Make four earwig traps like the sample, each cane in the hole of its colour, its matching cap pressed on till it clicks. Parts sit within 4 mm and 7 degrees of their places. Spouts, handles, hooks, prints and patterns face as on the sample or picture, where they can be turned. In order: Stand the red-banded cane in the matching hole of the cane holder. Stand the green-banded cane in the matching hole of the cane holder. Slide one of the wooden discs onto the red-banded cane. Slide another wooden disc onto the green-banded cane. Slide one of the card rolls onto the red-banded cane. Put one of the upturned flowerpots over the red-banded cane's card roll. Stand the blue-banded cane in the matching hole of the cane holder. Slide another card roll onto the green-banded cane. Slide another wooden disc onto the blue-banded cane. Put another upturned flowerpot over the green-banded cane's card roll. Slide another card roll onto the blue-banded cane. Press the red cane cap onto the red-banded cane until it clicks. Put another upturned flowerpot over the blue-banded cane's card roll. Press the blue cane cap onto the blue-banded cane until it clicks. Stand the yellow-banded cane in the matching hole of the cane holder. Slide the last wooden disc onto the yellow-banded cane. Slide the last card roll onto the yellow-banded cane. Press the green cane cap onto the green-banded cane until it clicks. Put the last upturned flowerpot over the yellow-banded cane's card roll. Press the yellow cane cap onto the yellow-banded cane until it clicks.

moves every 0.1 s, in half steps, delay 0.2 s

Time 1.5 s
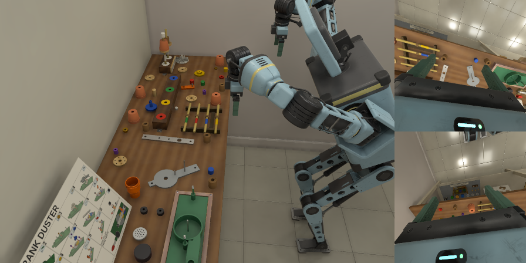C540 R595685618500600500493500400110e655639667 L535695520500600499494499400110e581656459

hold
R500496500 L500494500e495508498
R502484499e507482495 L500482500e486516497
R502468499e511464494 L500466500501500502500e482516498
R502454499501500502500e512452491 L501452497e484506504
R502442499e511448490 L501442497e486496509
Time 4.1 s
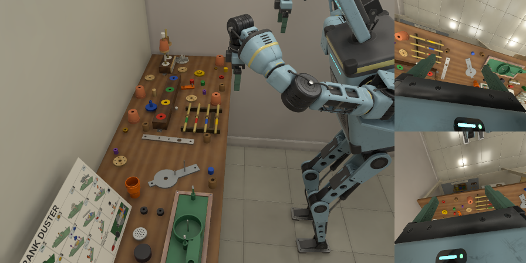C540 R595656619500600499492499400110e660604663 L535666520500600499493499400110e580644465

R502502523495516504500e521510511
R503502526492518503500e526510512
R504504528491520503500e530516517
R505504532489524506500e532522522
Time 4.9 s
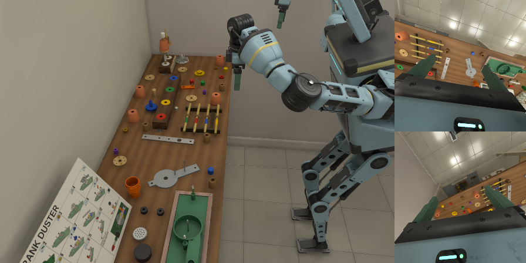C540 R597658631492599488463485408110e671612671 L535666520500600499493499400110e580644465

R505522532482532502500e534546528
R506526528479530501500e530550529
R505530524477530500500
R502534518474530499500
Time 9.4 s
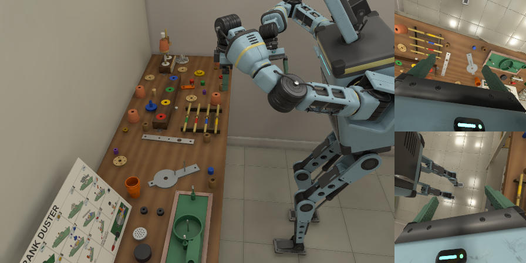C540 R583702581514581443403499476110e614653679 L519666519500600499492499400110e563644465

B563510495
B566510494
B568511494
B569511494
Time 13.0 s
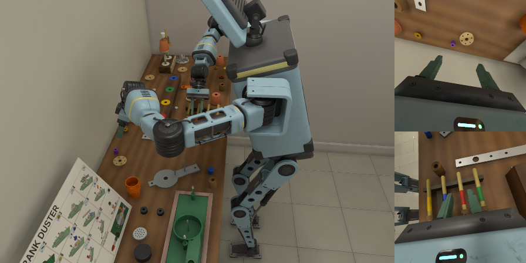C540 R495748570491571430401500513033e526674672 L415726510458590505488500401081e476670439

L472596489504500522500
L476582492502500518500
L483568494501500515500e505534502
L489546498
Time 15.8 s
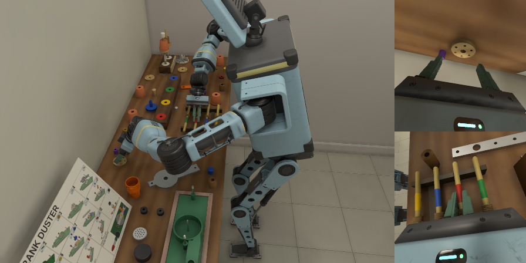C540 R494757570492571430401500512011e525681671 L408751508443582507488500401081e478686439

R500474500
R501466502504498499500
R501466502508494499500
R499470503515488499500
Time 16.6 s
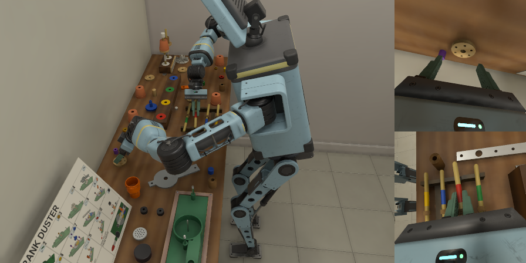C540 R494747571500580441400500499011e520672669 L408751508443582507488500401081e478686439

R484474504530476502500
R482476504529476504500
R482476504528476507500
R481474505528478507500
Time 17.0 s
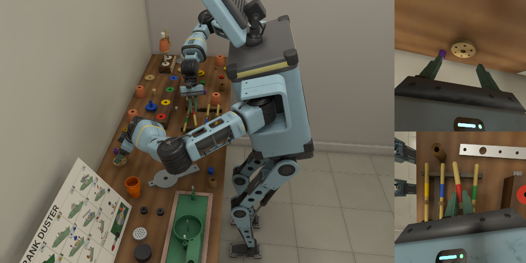C540 R491742572508591460402500481011e510663661 L408751508443582507488500401081e478686439

R478476504528478507500
R476476505527476509500
R476478505528476511500e470456453
R474476505526476512500
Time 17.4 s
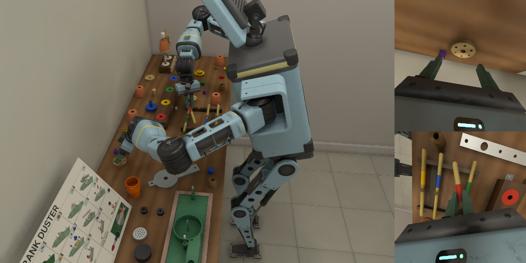C540 R485736573507598483407500462011e502655652 L408751508443582507488500401081e478686439

R472476506526476514500
R472478504525476514500
R469478503525476516500
R469480503525476516500
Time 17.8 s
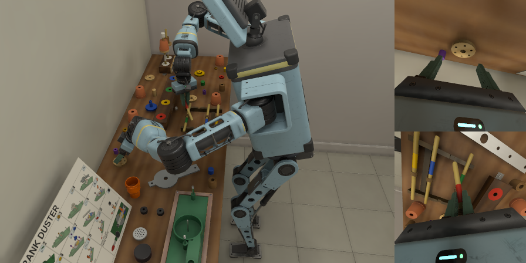C540 R480732574499600501414500448011e497647643 L408751508443582507488500401081e478686439

R467480504523476517500
R467480504521476518500
R465480504522476520500
R465484502521476522500e493474464
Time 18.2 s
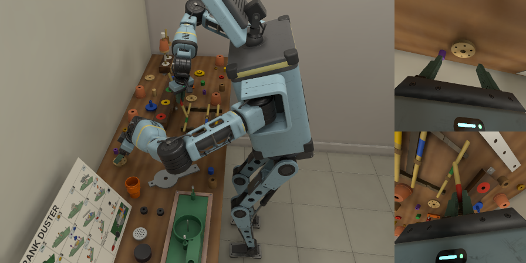C540 R472727574483597518427500432011e494641634 L408751508443582507488500401081e478686439

R462484501519478523500e495474463
R462486501518476521500e496478467
R460488502519476523500
R460492502517476523500
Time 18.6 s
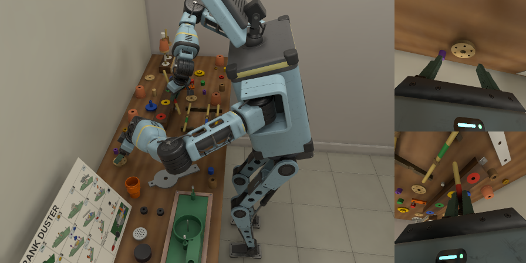C540 R465724575466590526438500421011e493636627 L408751508443582507488500401081e478686439

R461492499515476524500
R461494499513478525500
R463498499511478524500
R466502500509482520500
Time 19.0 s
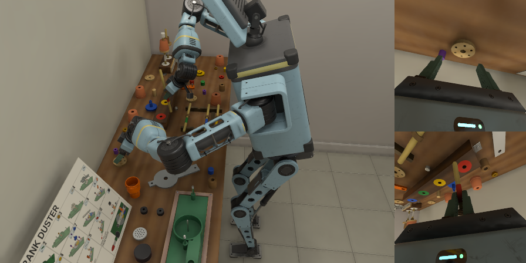C540 R457723575446579529453500412011e492635622 L408751508443582507488500401081e478686439

R468504499507486514500
R470504500503492509500e497500492
R475504501
R485504501
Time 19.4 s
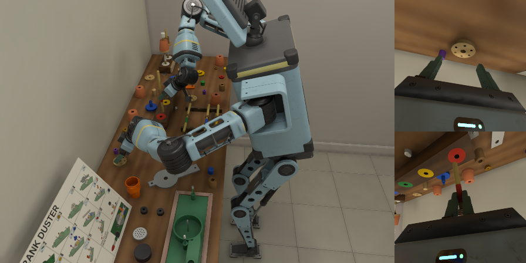C540 R449724575434571526463500407011e491636620 L408752508444582507488500401081e478686439

R496500500 L498496501501500502500
L500500500
hold
R502502499
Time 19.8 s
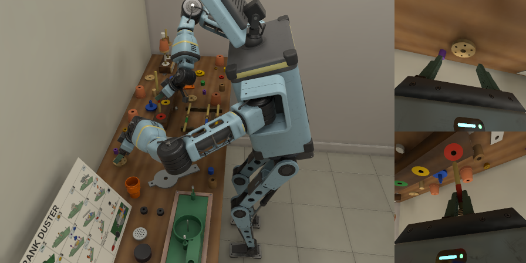C540 R448724575434571526462499407011e491636620 L408751508443582507488500401081e478686439

R503512497499500498500
R502522495499498498500e491528505
R500528496e488544515
R502530499
R503528501
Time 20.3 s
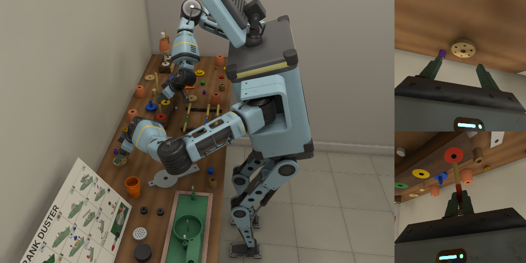C540 R449727574435572525463500407011e489641621 L408751508443582507488500401081e478686439

R500524500
R500532500e492534503
R500540500e492552512
R500538500
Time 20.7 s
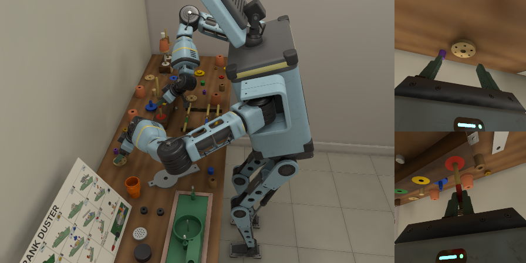C540 R449734574435571525463500407011e488647621 L408751508443582507488500401081e478686439

R500528500500500500522
R500514500
hold
hold
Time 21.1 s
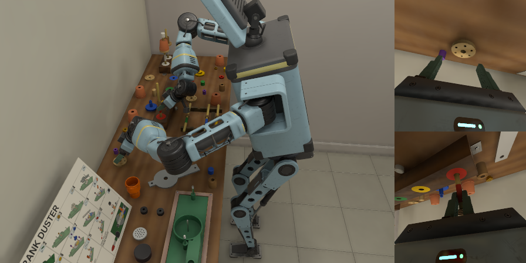C540 R449740574435571526463500407024e487654622 L408751508443582507488500401081e478686439

R500500500
hold
hold
hold
hold
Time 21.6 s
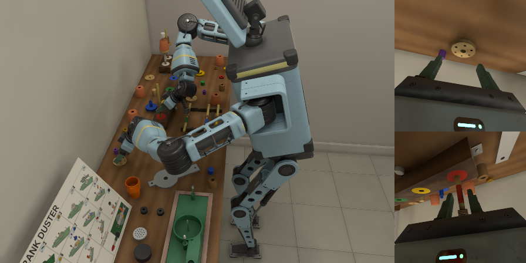C540 R449740574435571526463500407033e487654622 L408751508443582507488500401081e478686439

R511494496
R521488492497500499500
R526488490496504495500
R526490490496510489500
R524494491494516483500
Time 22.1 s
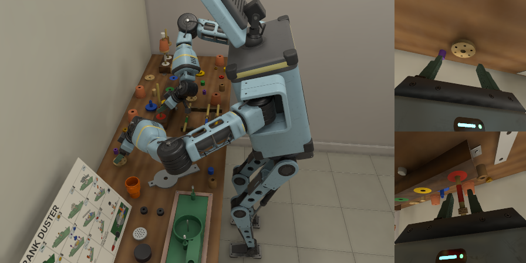C540 R452739573435572525463499407033e487654622 L408751508443582507488500401081e478686439

R523496494490520478500
R524498495487522475500e503496509
R526498495485524476500
R527498492485524476500
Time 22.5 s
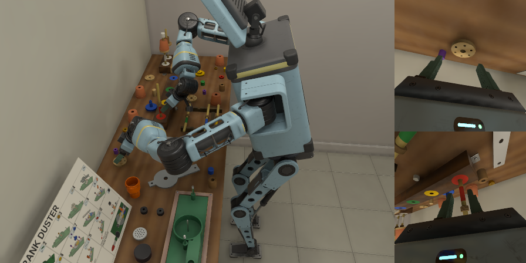C540 R457738572449581528452499413033e487653623 L408751508443582507488500401081e478686439

R527500492482524475500
R527500492481524477500
R528500494481526477500
R528502494479526478500
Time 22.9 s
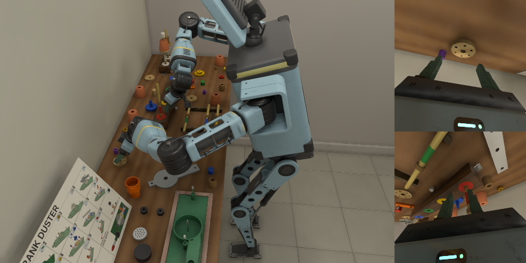C540 R463737570469592524437499423033e488655627 L408751508443582507488500401081e478686439

R526502495477524479500
R526504497478524480500
R526504497477524483500e515514535
R527506498477524483500
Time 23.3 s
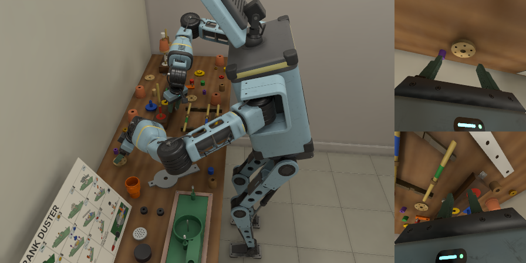C540 R468737569488598513423499436033e490659634 L408751508443582507488500401081e478686439

R525506499475524484500
R523510500475526484500
R520510501474526486500
R518510502472524487500
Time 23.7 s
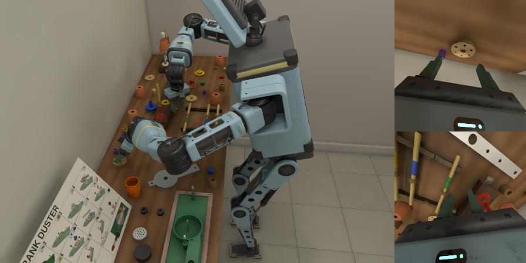C540 R474738568501600496413499451033e495663643 L408751508443582507488500401081e478686439

R518510502472524489500
R516512503472524489500
R512512504471524491500
R510512505470524494500
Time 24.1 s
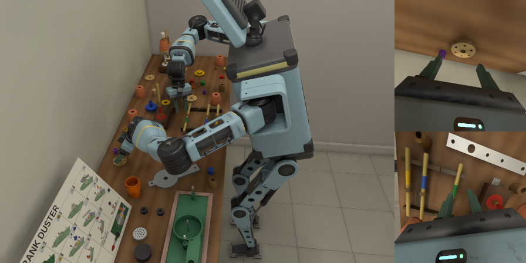C540 R478740569508597475405500469033e502670653 L408751508443582507488500401081e478686439

R510512505470524494500e546524543
R508512504470526494500
R506512504471526496500
R506514504471524498500
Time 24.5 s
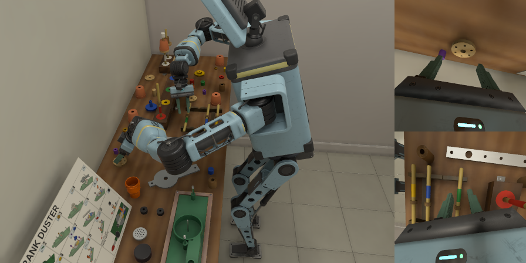C540 R480743570506588454401500486033e512675662 L408751508443582507488500401081e478686439

R506512504472524500500
R504510505475520501500
R503510503479516501500
R503512503485512501500
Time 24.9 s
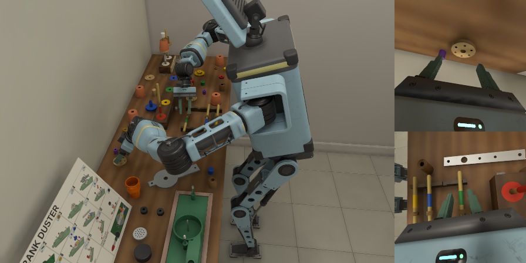C540 R481746571496575435400500506033e522681669 L408751508443582507488500401081e478686439

R505512502490508502500
R503508501
hold
hold
